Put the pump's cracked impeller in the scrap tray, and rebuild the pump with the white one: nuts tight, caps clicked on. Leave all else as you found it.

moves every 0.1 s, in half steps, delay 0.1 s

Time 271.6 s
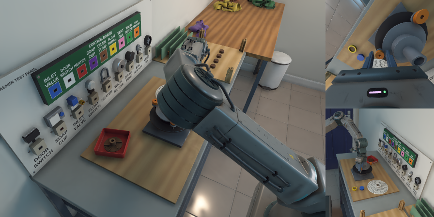C544 R531645411500600500410500457035e516565327

R503502501500378500500
R500500500500376500500
R500498500500376500500e533464510
R500498500500376500500
R500500500500378500500
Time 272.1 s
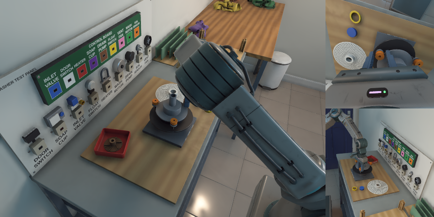C544 R532645411500600500497500400035e524555329

R500498500500378500500
R500498500502376499500e534472511
R500500500502376499500
R500500500500378500500
R501498502500378500500
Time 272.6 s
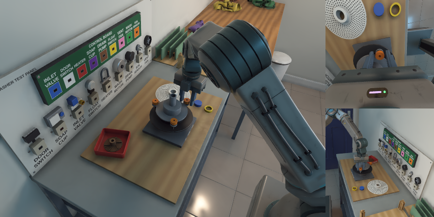C544 R532645411500600500589500454035e534547332

R501498502500376500500
R500500500500376500500e533482514
R500500500500378500500
R500500500502378499500
R500498500502376499500
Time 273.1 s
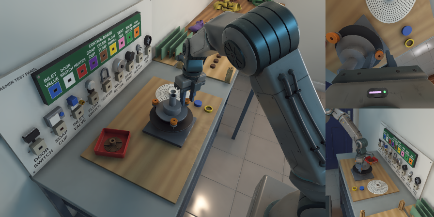C544 R532645411500600500580500560035e544541337

R502500499500376500500
R500500500500380500500
R500500500500418500500
R500498500500466500465
hold
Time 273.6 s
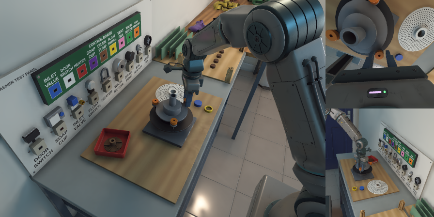C544 R532645411500600500490500600035e553538341

R500500500500500500500
hold
R500500500500504500500
R500500500500540500500e482506490
R500500500500588500500
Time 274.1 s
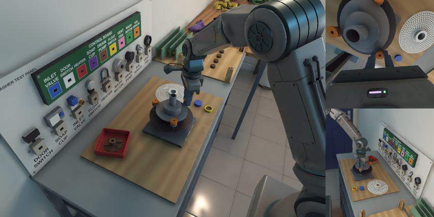C544 R532645411500600500491500600024e554538341

R500500500500616500500
R500502500500624500500
R499502503500624500500
R499502503500624500500e459520484
R499502503500624500500
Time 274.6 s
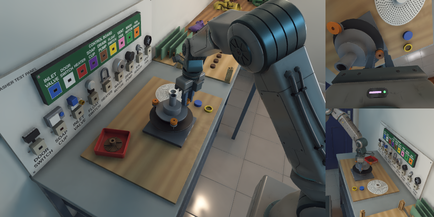C544 R532645411500600500582500557024e545540337

R501502502498624501500
R501502502498622501500e458524487
R501502502500622500500
R501502502500624500500
R501502502500624500500
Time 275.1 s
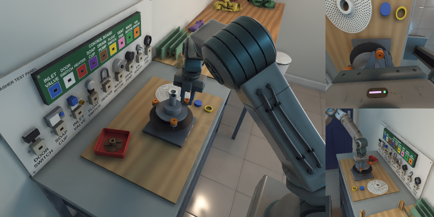C544 R531645411500600500587500451024e534546333

R502502503500624500500e460536486
R504502502500624500500
R503502501500624500500
R503502501500624500500e463538491
R503502501500624500500
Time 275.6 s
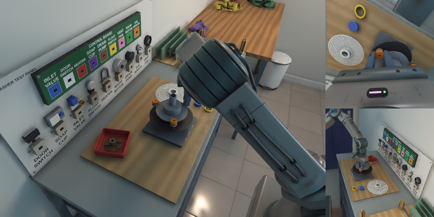C544 R531645411500600500493500400024e525554329

R503502501500624500500
R504502499500624500500e468542492
R504504499500620500500
R503502498500584500500
R502502499500536500500
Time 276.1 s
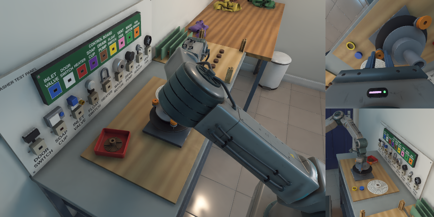C544 R531645411500600500408500460024e516565327

hold
hold
R502502499498500501510
hold
hold
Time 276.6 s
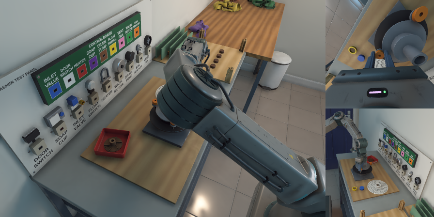C544 R532645411500600500406500467034e516566327

hold
R500500500500496500500
R502500499500458500500
R500500500502412499500e516478502
R501500502502384499500
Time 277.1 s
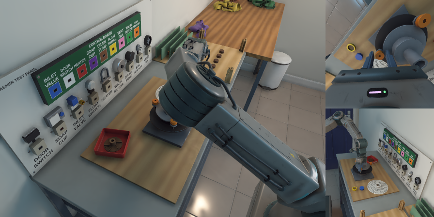C544 R532645411500600500414500449034e517565327

R500500500500378500500
R500498500500376500500e530462509
R500498500500376500500
R500500500500376500500
R500500500500376500500
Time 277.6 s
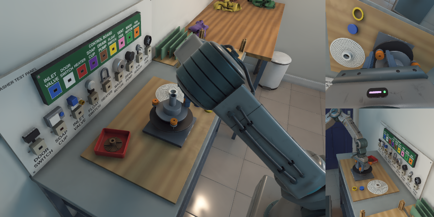C544 R532645411500600500508500400034e524555329

R503500501500378500500e534470511
R500500500500378500500
R500500500500376500500
R500498500500376500500
R500498500500378500500e536476512
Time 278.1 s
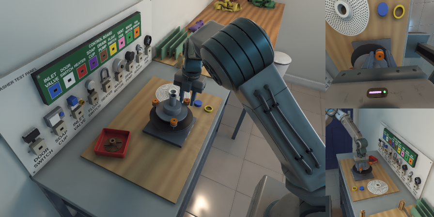C544 R532645411500600500594500465034e534547333

R500498500500378500500
R500500500502376499500
R500500500500376500500
R500500500500378500500e534484516
R500498500500378500500
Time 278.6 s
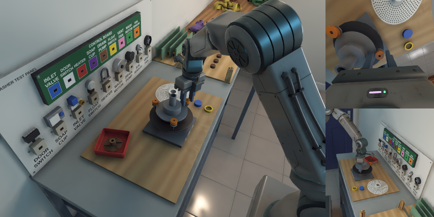C544 R532645411500600500572500569034e544541337

R500500500500376500500
R500500500500380500500
R501500502500418500500
R500498500500464500466
hold
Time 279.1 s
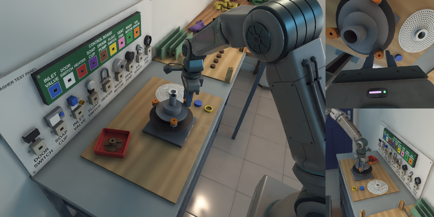C544 R532645411500600500488500599034e553538341

hold
hold
R500500500501504502500
R500500500501542502500e483504489
R500500500500590500500
R500500500500616500500
